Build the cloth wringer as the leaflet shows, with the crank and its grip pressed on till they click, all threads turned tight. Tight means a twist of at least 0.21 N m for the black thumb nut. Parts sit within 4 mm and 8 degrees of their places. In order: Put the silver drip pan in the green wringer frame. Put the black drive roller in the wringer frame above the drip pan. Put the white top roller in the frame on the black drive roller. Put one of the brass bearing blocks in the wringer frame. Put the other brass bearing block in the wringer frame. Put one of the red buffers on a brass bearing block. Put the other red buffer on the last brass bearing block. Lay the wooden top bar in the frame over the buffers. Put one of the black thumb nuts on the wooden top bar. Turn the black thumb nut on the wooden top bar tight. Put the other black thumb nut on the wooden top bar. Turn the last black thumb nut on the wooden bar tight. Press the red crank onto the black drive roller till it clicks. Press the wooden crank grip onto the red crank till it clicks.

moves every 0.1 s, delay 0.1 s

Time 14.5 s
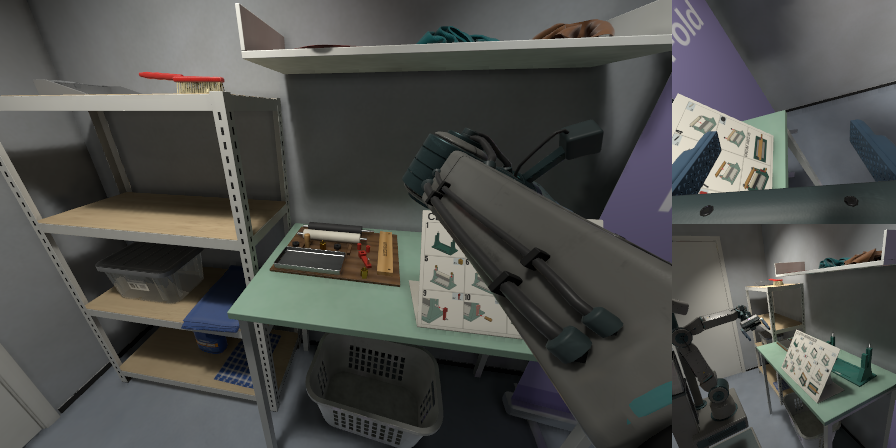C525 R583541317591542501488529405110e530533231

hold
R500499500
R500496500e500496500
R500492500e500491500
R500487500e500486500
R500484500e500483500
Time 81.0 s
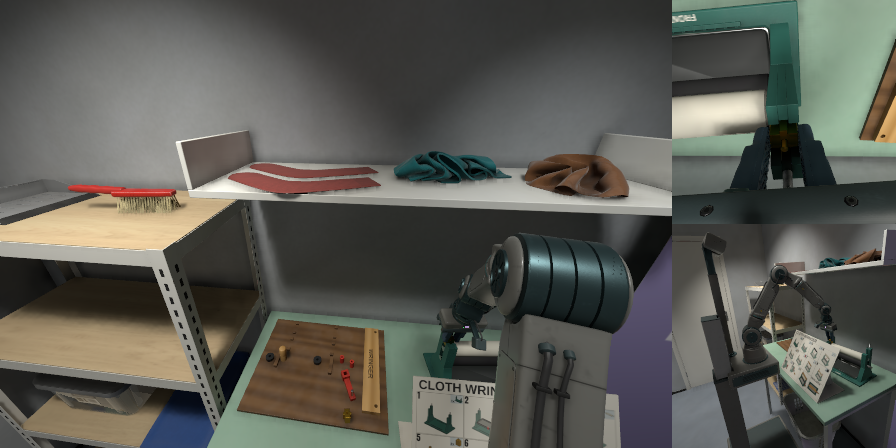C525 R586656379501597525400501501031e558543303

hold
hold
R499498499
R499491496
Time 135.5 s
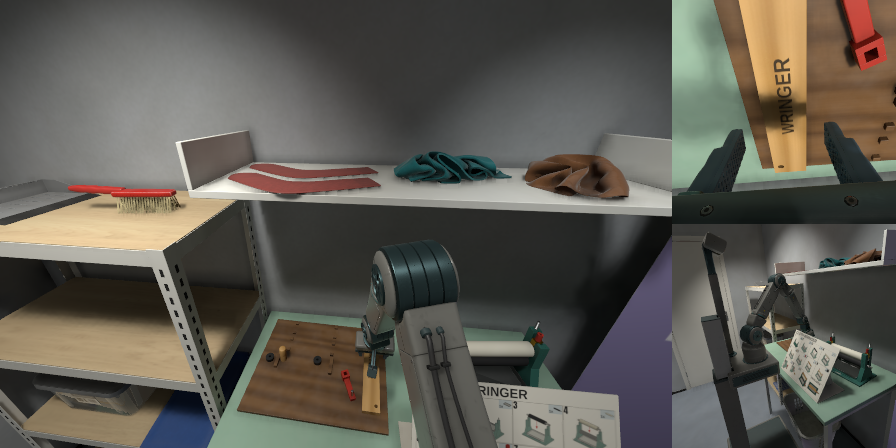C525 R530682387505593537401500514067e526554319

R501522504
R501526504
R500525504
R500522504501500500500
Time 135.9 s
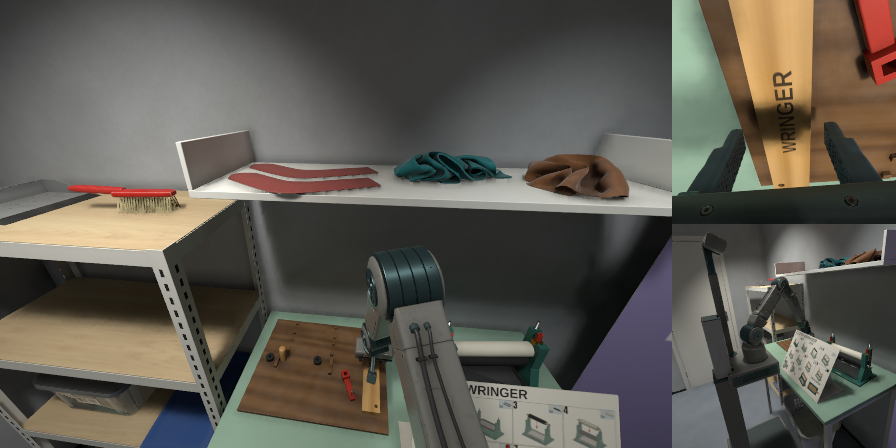C525 R531692389505593537401500514067e525561326

R501518503
R501513502
R500507501
R500502500
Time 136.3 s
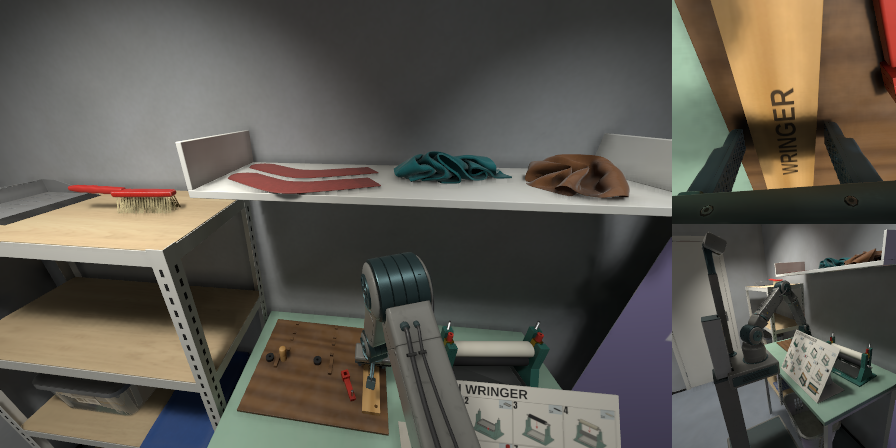C525 R531698390505593537401500514067e524566329

hold
R501499500500500500460
R500500500500500500460
R500500500500500500460
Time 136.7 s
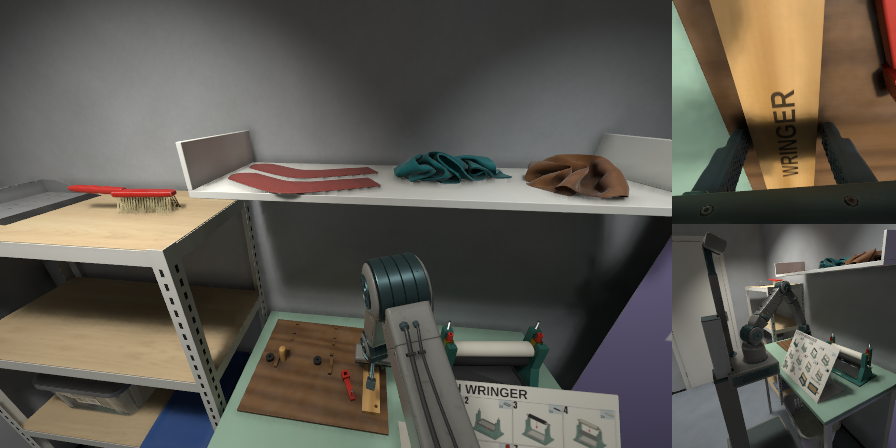C525 R531698390505593537401500514051e524566329

R500500500500500500490
R500500500500500500490
R500500500500500500490
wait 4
R500491500
R501482500
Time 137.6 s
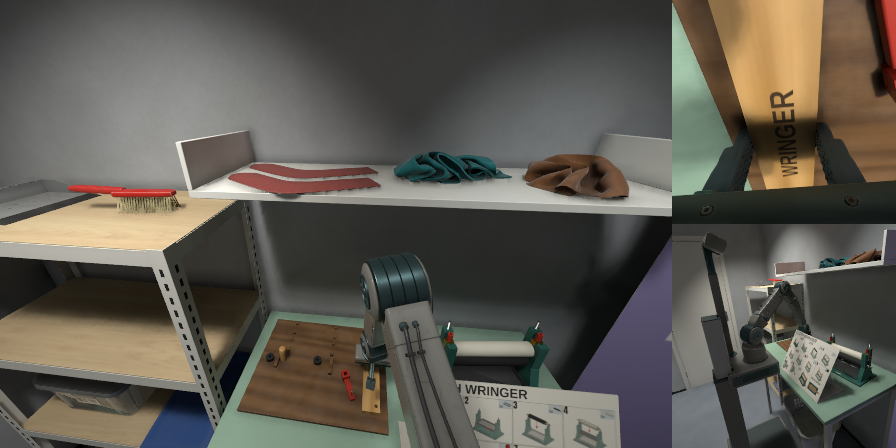C525 R531697389505593537401500514051e524565328

R503475500
R506473500
R512466501
R519458502
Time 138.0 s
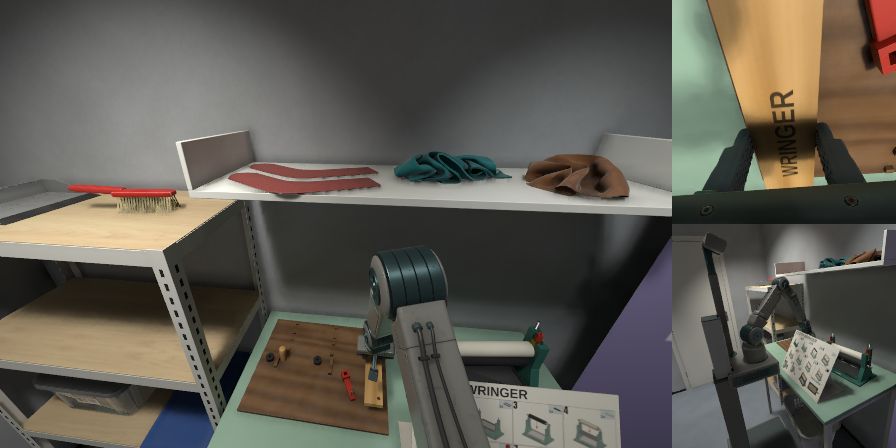C525 R534685390505593537401500514051e529557322

R526449502
R530444502
R533443501500498500500
R535445501500494500500
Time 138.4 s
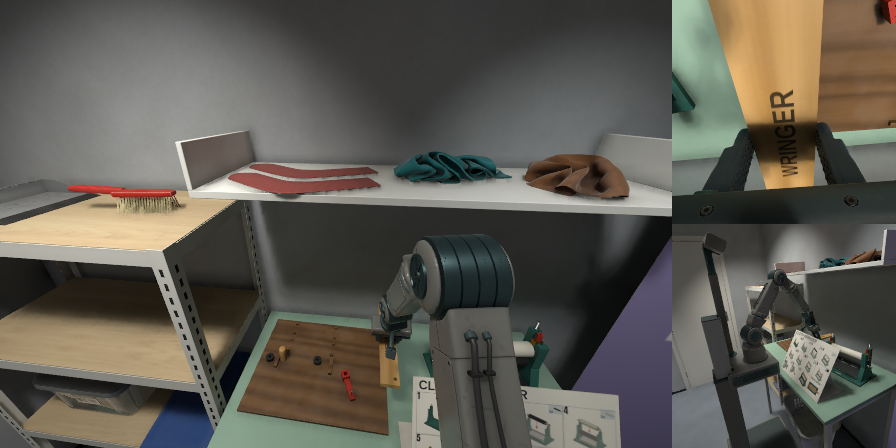C525 R545663390505593538401500513051e541545309

R537449500500484500500e536484469
R538454499500476501500e534489473
R538462497500470501500e537495479
R540469496500466501500e539500485
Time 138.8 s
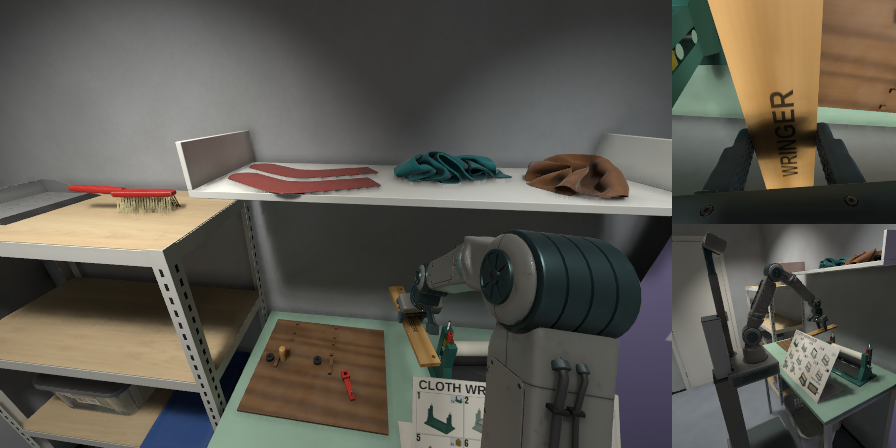C525 R561643390493593537402500481051e557540297

R544477493500463501500
R547485490500460501500
R550492488501459500500
R552497487501459500500
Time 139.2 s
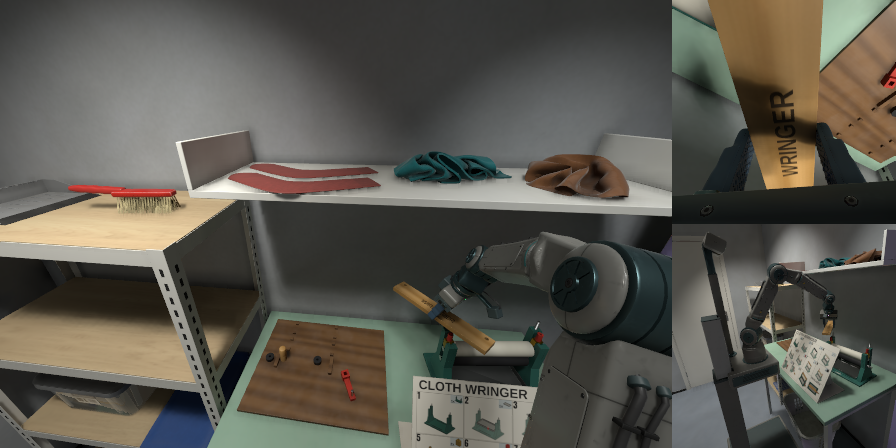C525 R581636385474593527428500431051e574544294

R554500484500459500500
R557503482500459500500
R557505482500464500500
R552506484500472500500
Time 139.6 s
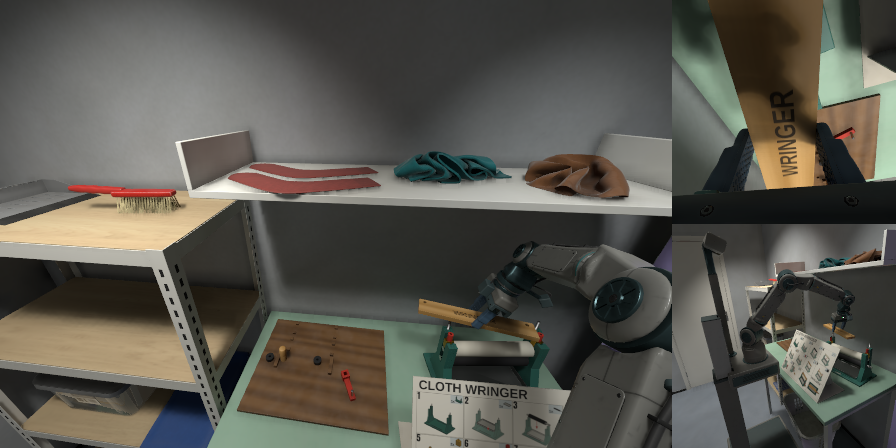C525 R604637378464593508478500402051e592556298

R542505487500481500500
R529504491500489499500
R517502494500495499500
R506500498500498500500
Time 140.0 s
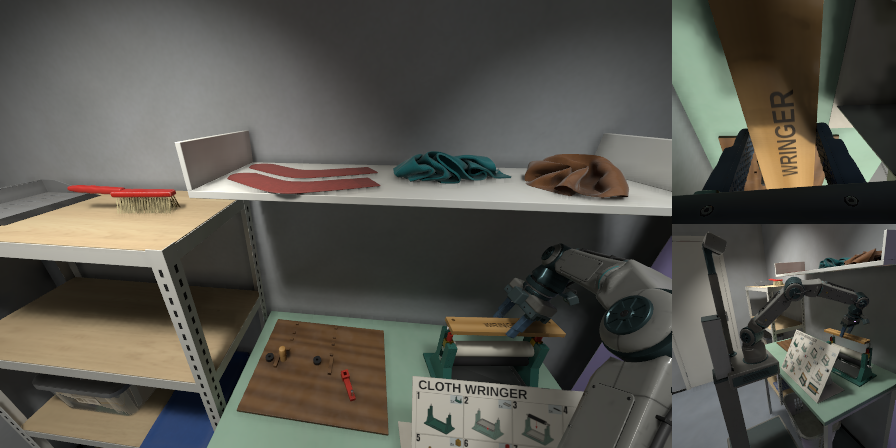C525 R618638374463593500498500400051e599563299

hold
R499500500
hold
R500500501
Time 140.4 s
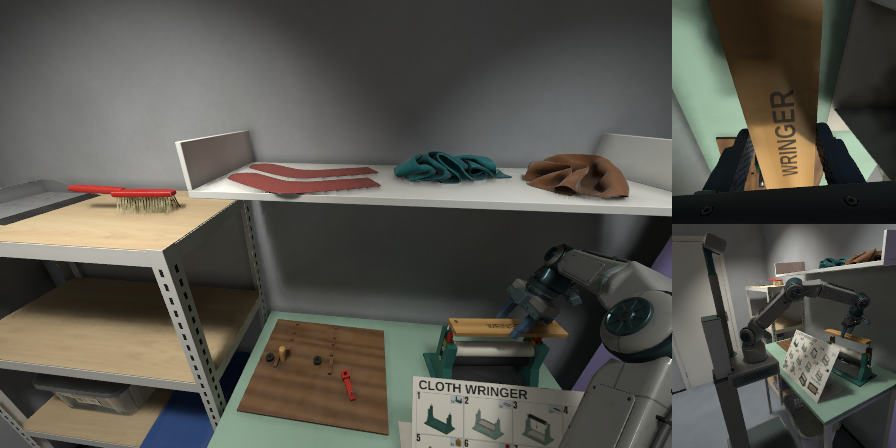C525 R618638374463593500499499400051e599563299

R500500504
R500501505
R500502505
R500502505
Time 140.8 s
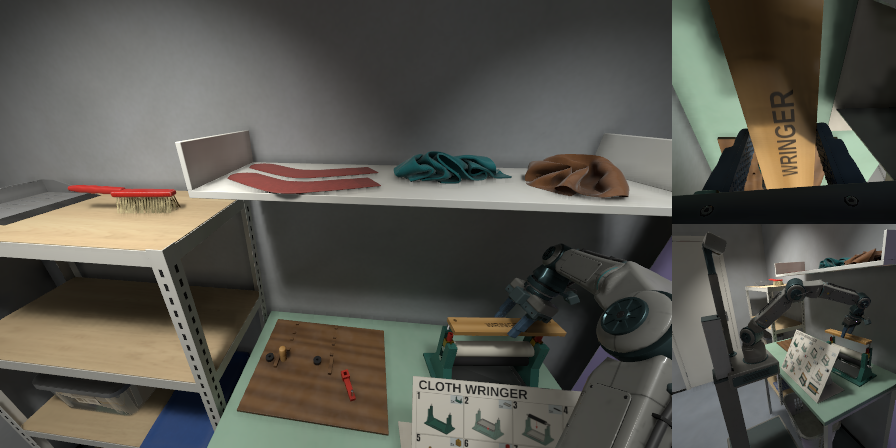C525 R618639376463593500499499400051e600564301

R500501506
R499501506
R499501505500499500500
R500501505
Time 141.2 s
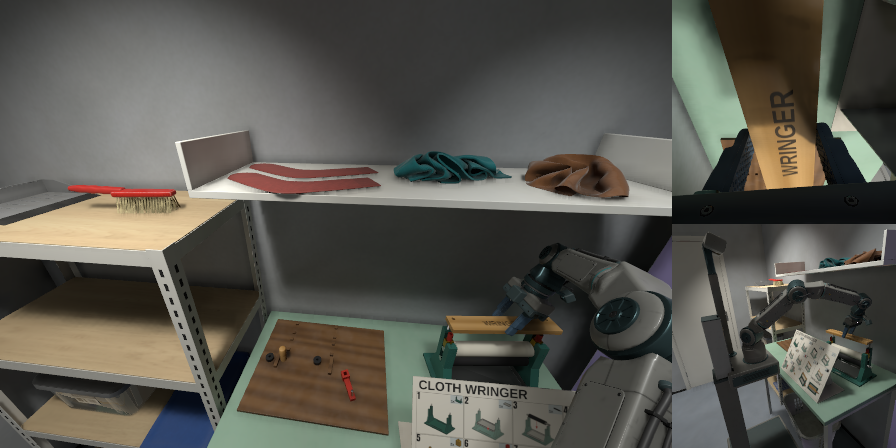C525 R618640378463593500499499400051e600566303

R500501506
R500502506
R500502505
R500502504
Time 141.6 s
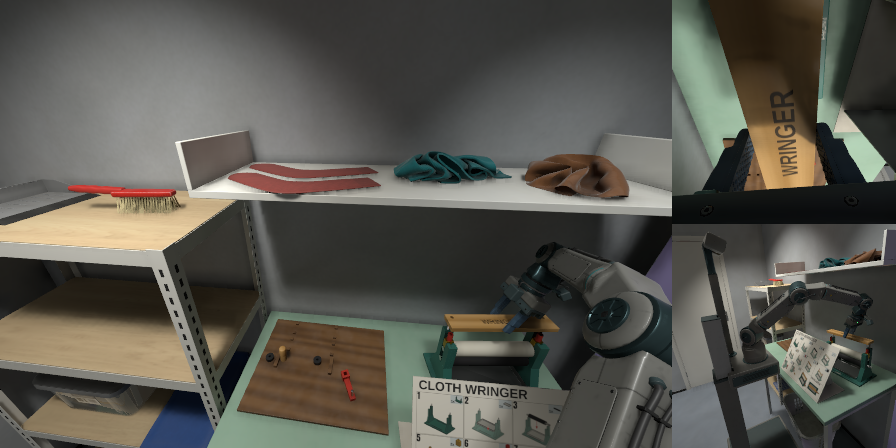C525 R618641381463593500499499400051e600568305

R500503503
R500505501
R500505500
R500505500
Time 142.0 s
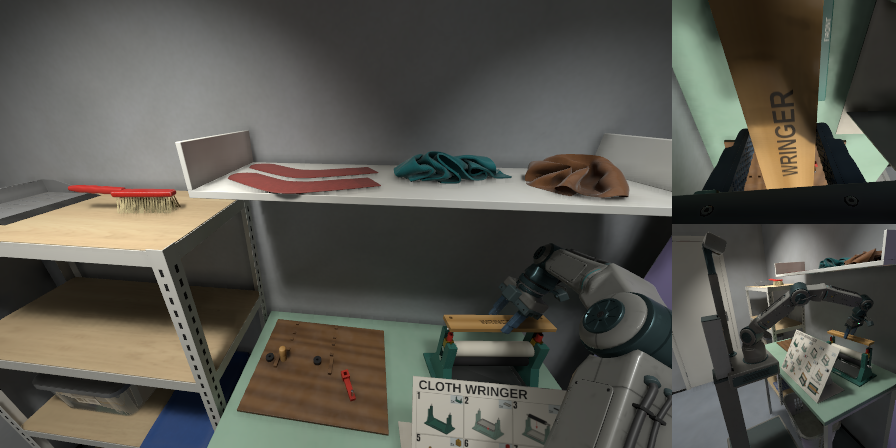C525 R618643381463593500499499400051e601569306

R499505500
R499506500
R500505500
R500505500
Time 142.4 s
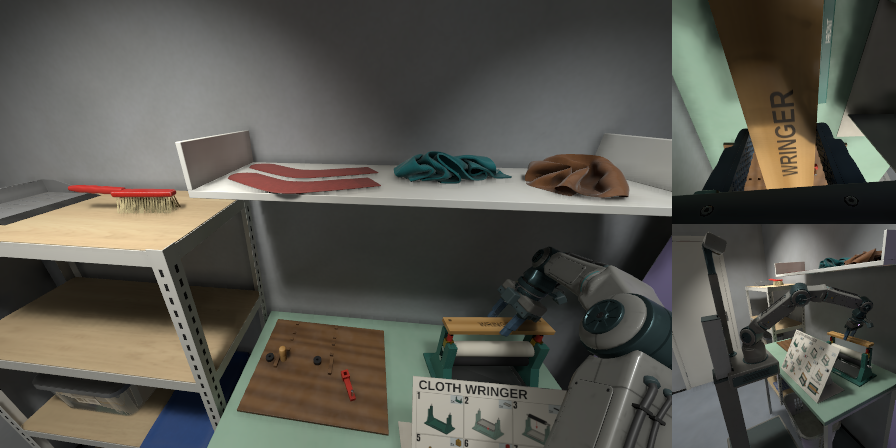C525 R618645381463593500499499400051e601570306

R500505500
R500505500
R500505500
R500505500
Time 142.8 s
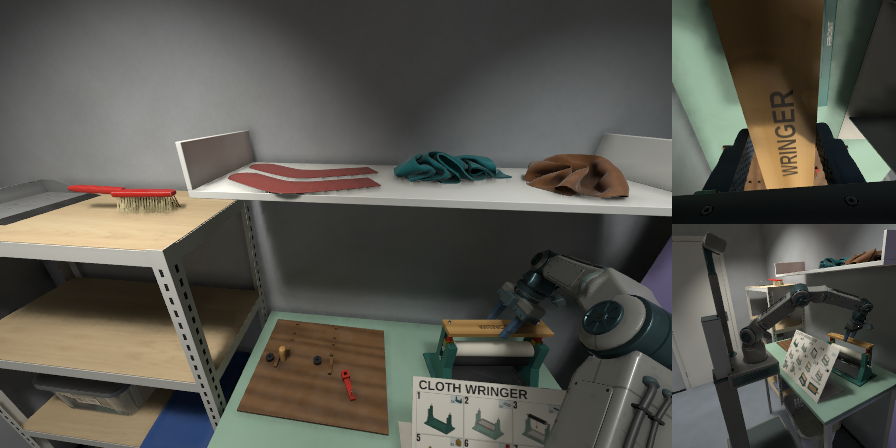C525 R618647381463593500499499400051e601571306

R500505500
R500505500
R500505500
hold
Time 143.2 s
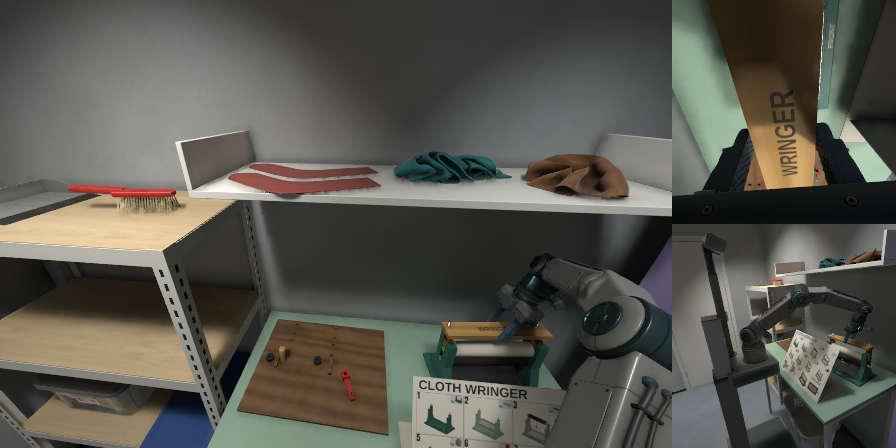C525 R618649382463593500499500400051e602571307

hold
hold
hold
hold
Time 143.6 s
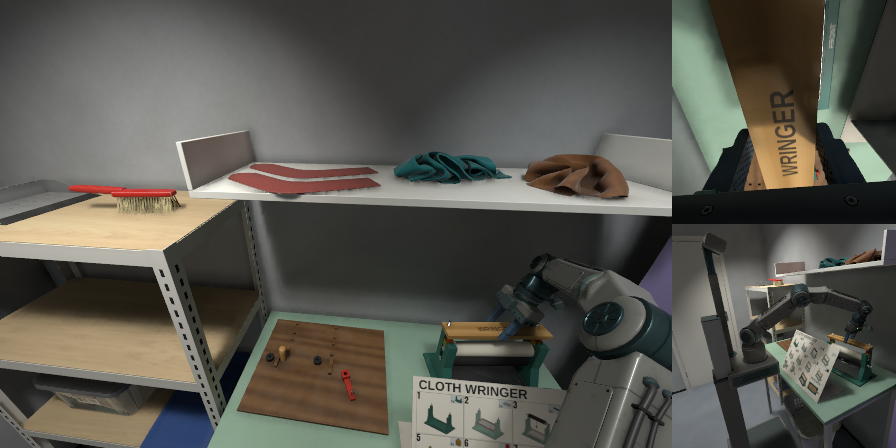C525 R618649382463593500499500400051e602571307

hold
hold
hold
hold
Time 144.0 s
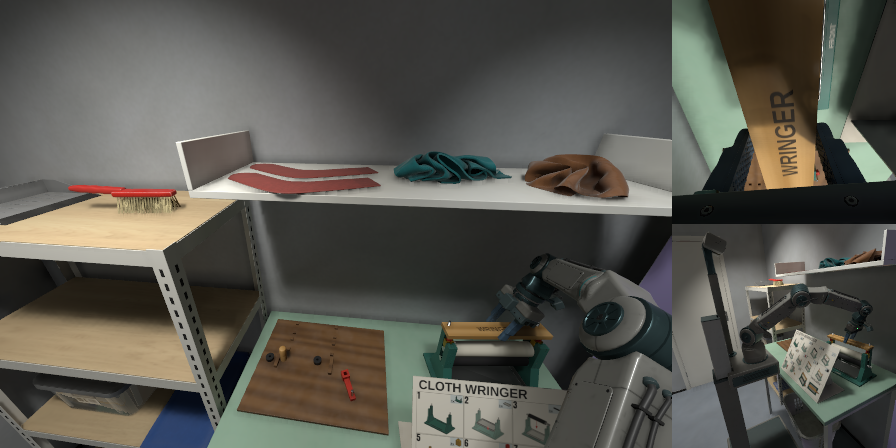C525 R618649382463593500499500400051e602571307

hold
hold
hold
hold
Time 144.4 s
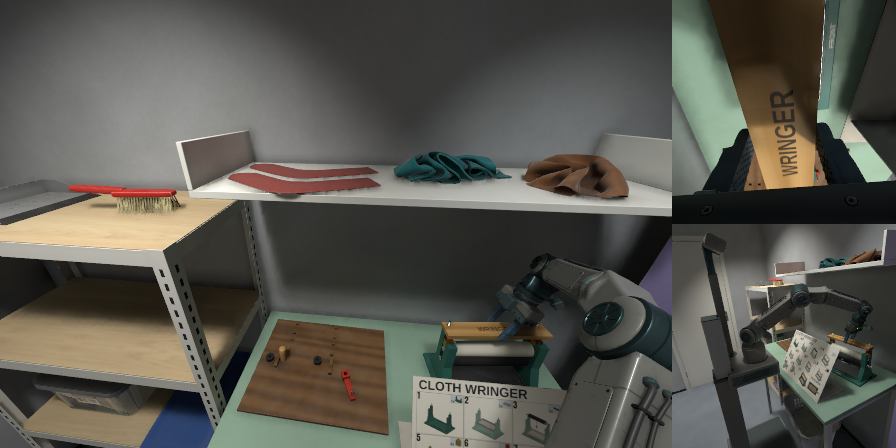C525 R618649382463593500499500400051e602571307

hold
hold
hold
hold
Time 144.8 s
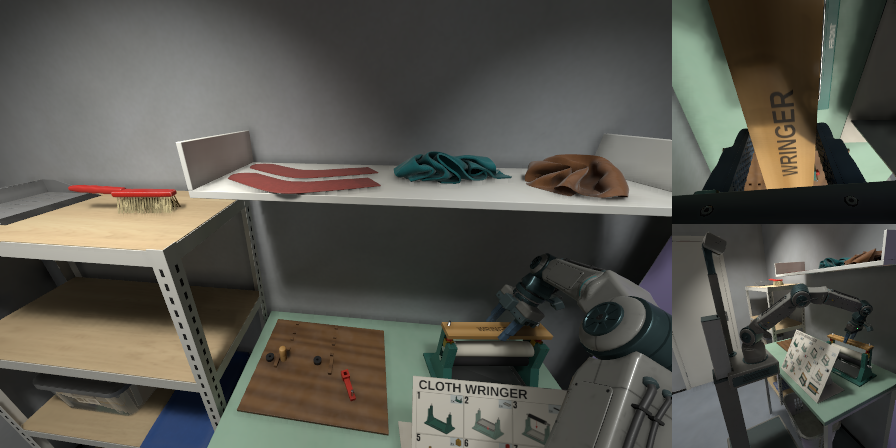C525 R618649382463593500499500400051e602571307

hold
hold
hold
hold
hold
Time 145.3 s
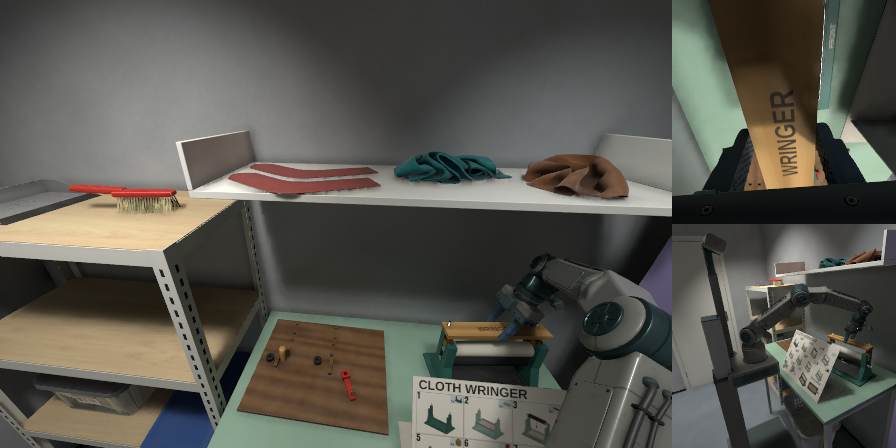C525 R618649382463593500499500400051e602571307

hold
hold
hold
hold
hold
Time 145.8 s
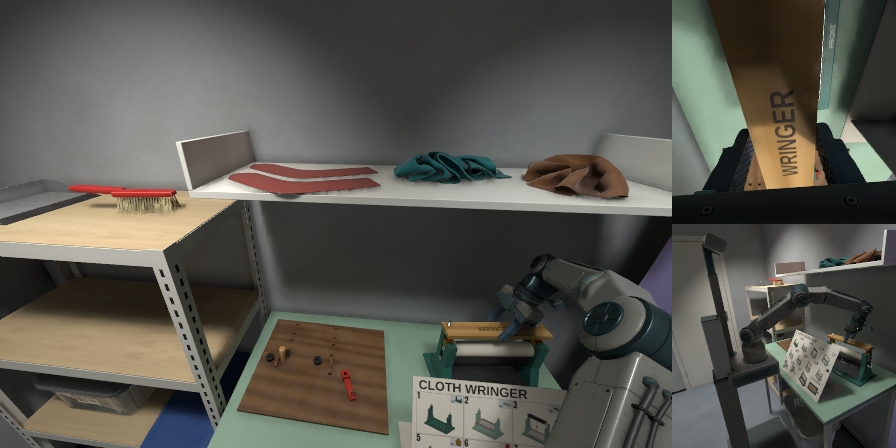C525 R618649382463593500499500400051e602571307

hold
hold
hold
hold
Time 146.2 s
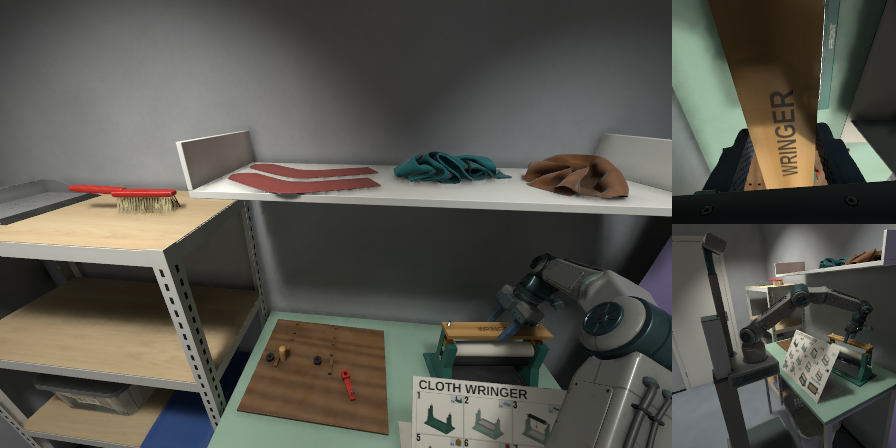C525 R618649382463593500499500400051e602571307

hold
hold
hold
hold
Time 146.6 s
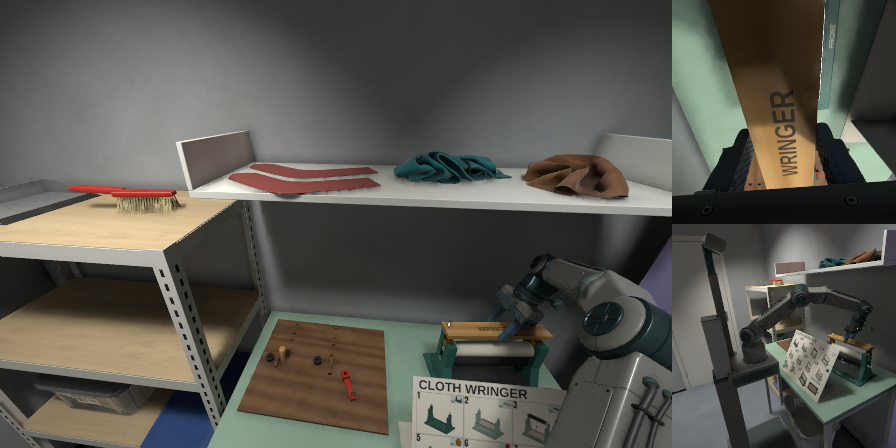C525 R618649382463593500499500400051e602571307

hold
hold
hold
hold
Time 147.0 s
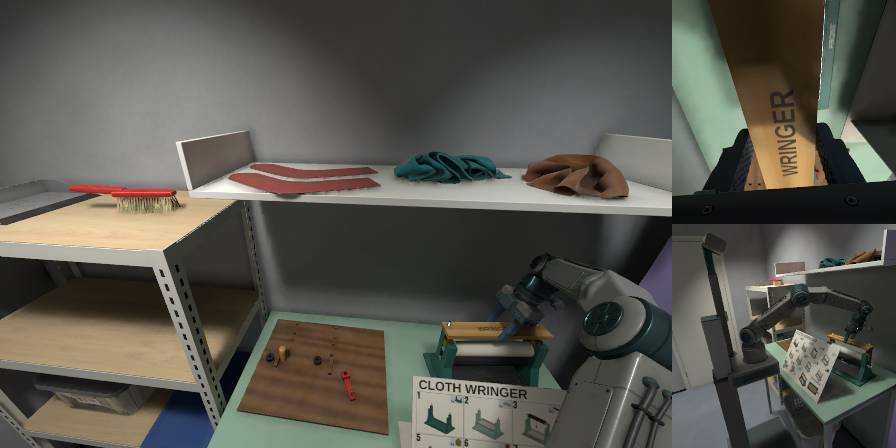C525 R618649382463593500499500400051e602571307

hold
hold
hold
hold
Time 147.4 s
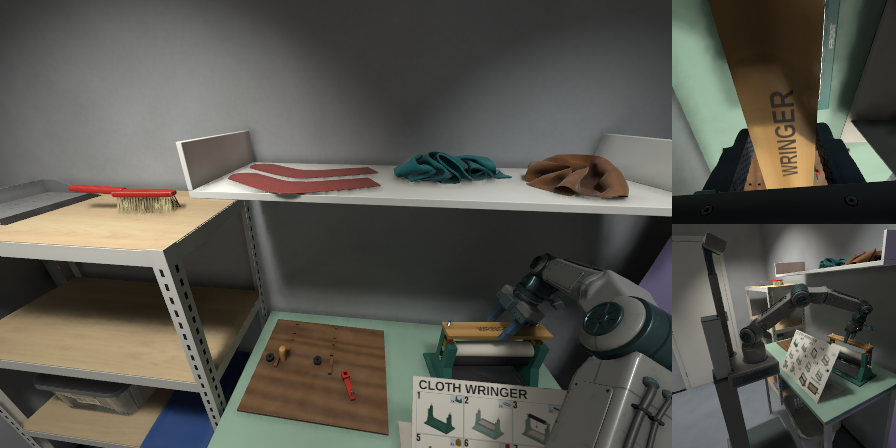C525 R618649382463593500499500400051e602571307

hold
hold
hold
hold
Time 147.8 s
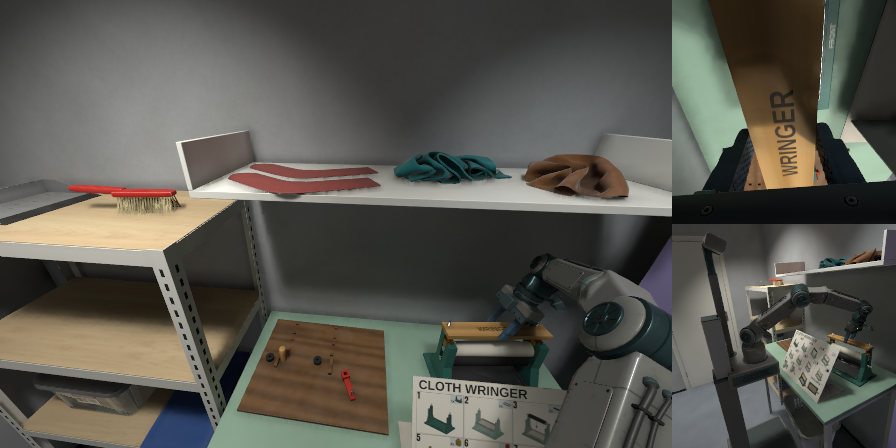C525 R618649382463593500499500400051e602571307

hold
hold
hold
hold
hold
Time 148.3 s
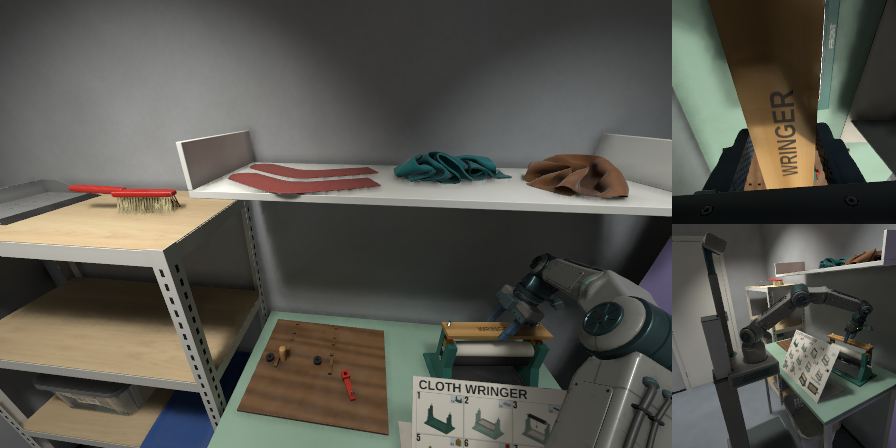C525 R618649382463593500499500400051e602571307

hold
hold
hold
hold
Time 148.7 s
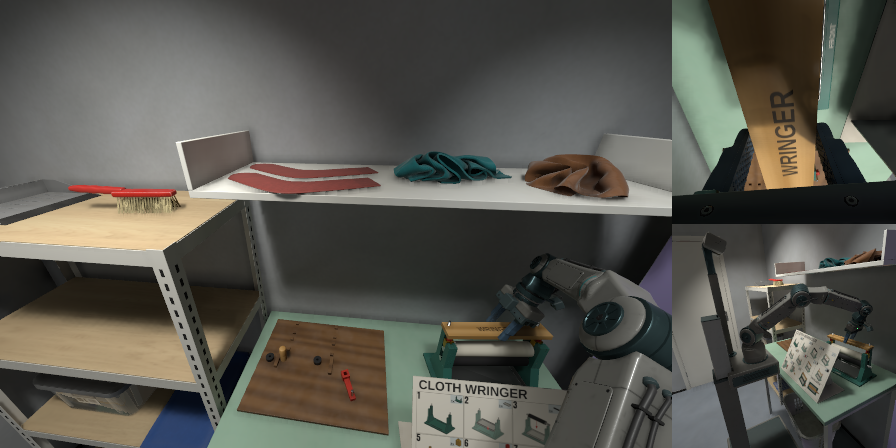C525 R618649382463593500499500400051e602571307

hold
hold
hold
hold
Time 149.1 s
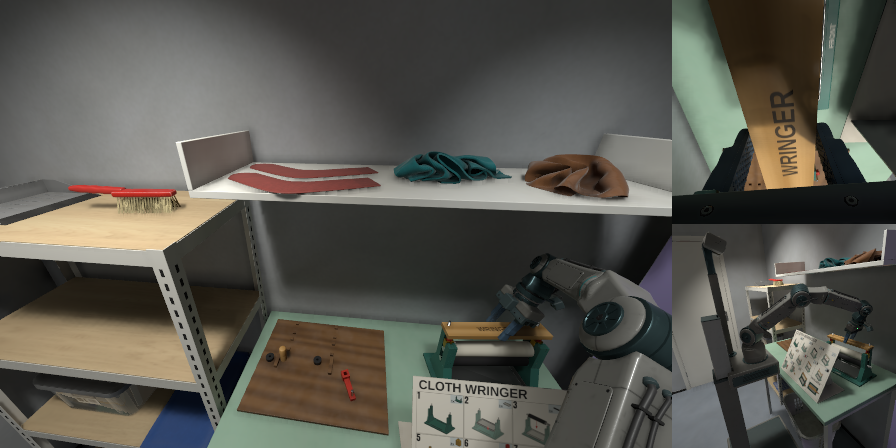C525 R618649382463593500499500400051e602571307

hold
hold
hold
hold
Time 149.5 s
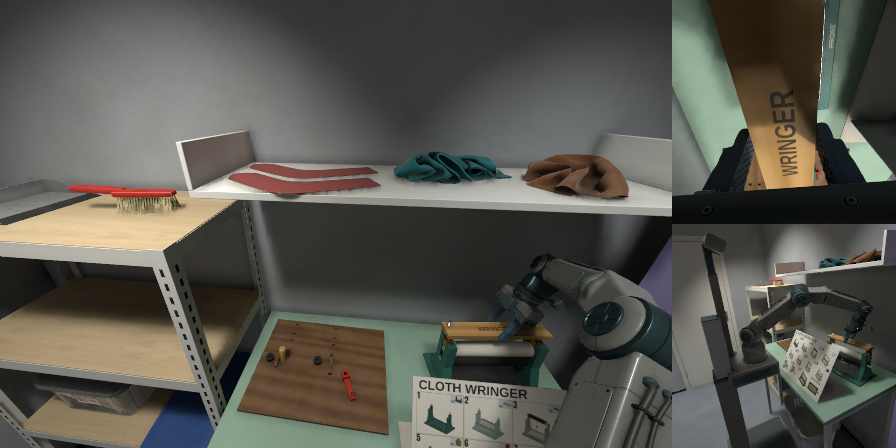C525 R618649382463593500499500400051e602571307

hold
hold
hold
hold
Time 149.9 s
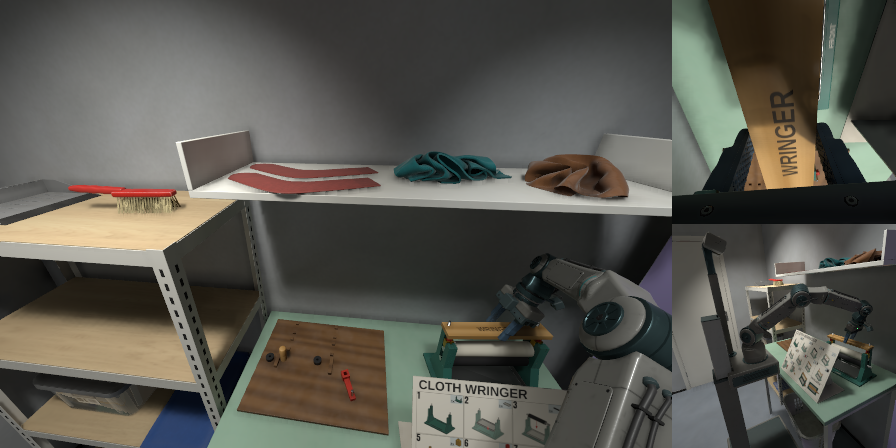C525 R618649382463593500499500400051e602571307

hold
hold
hold
hold
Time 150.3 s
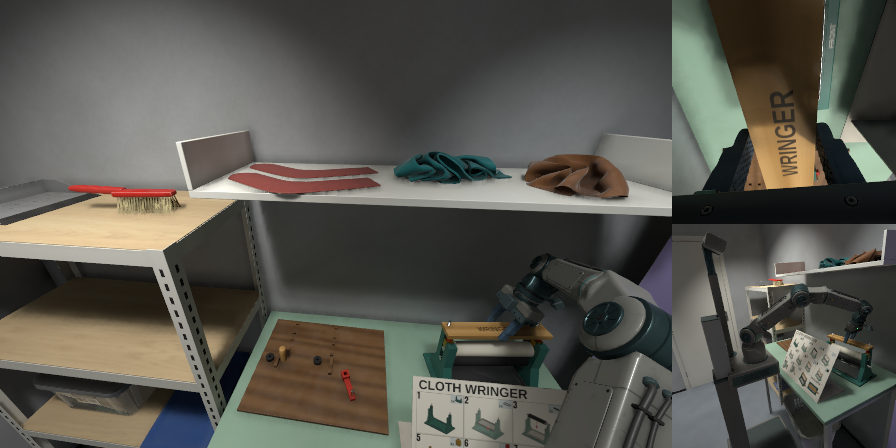C525 R618649382463593500499500400051e602571307

hold
hold
hold
hold
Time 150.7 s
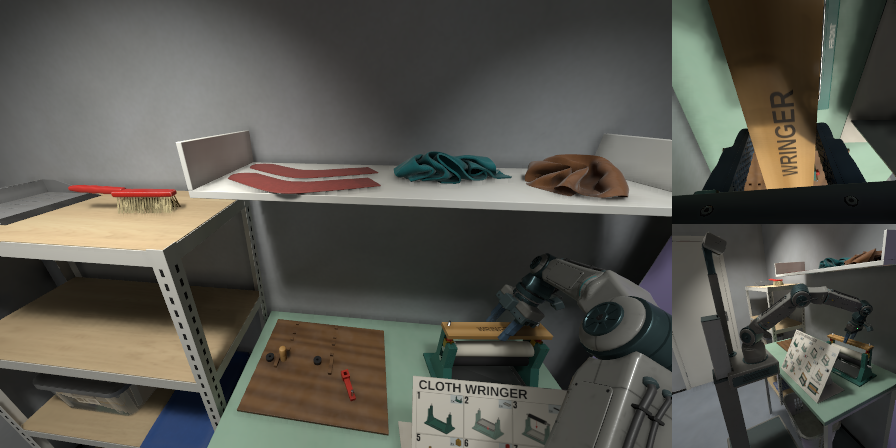C525 R618649382463593500499500400051e602571307

hold
hold
hold
hold
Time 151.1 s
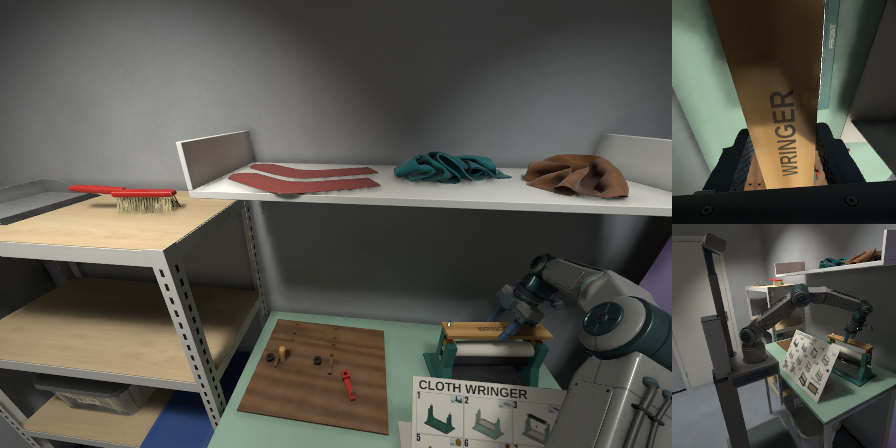C525 R618649382463593500499500400051e602571307

hold
hold
hold
hold
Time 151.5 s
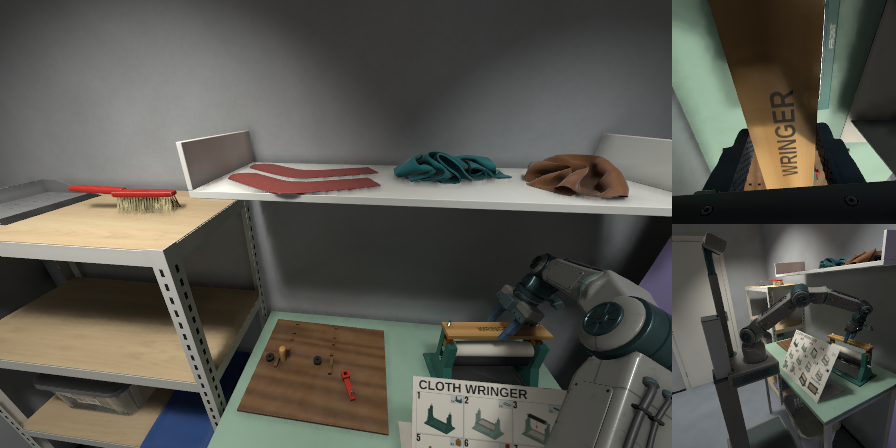C525 R618649382463593500499500400051e602571307

hold
hold
hold
hold
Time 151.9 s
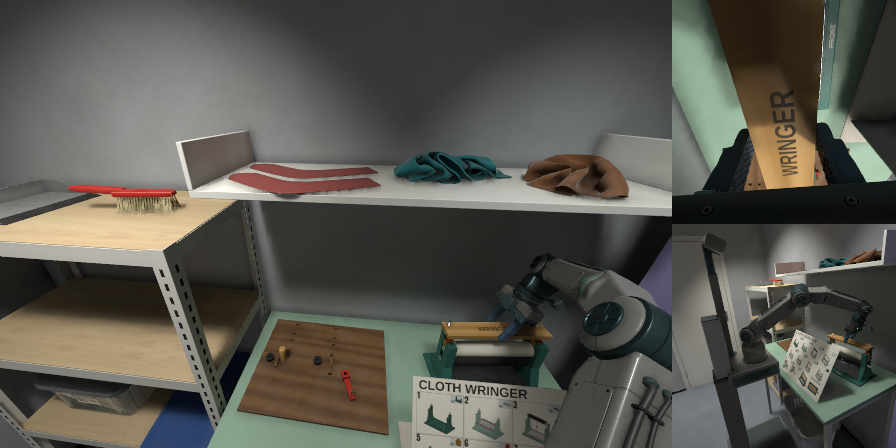C525 R618649382463593500499500400051e602571307

R500500500500500500500
hold
hold
hold
R500500500500500500513
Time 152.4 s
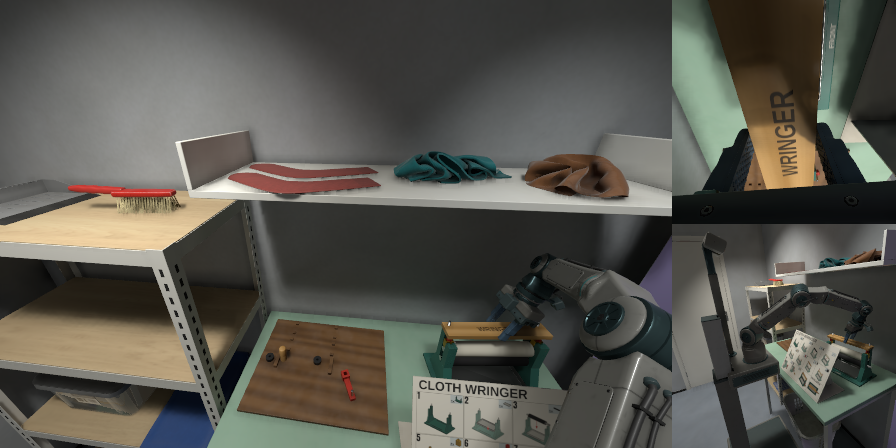C525 R618649381463593500499500400051e602571306

hold
hold
hold
R500498500
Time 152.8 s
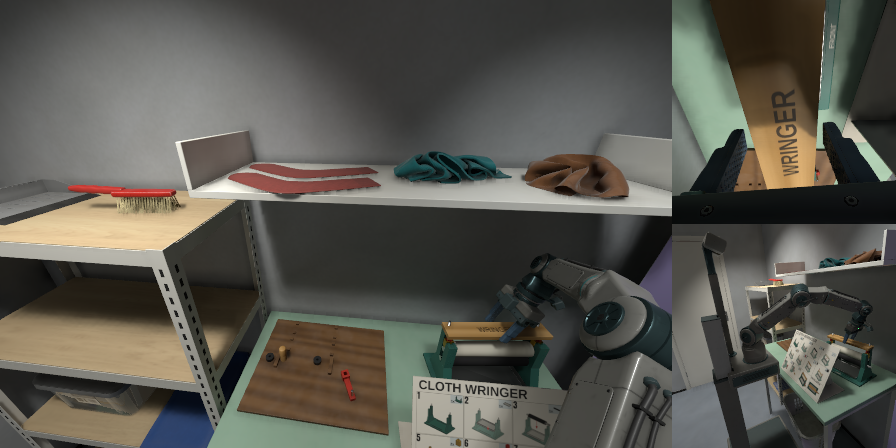C525 R618649381463593500499500400064e602571306

R502491500499500500500
R501485500
R497486501500500499500
R489489501501500498500
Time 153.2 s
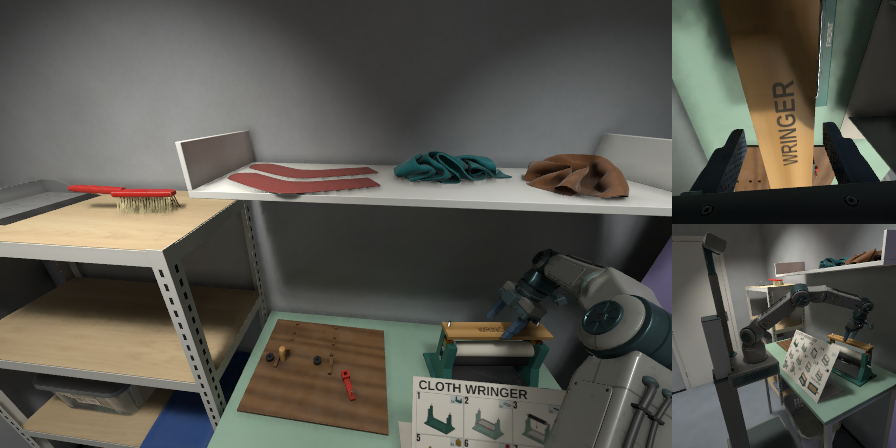C525 R618645382463593500499500400064e601570306

R475492504502501496500
R460493507504503493500
R446493509507504489500
R439493510509506486496
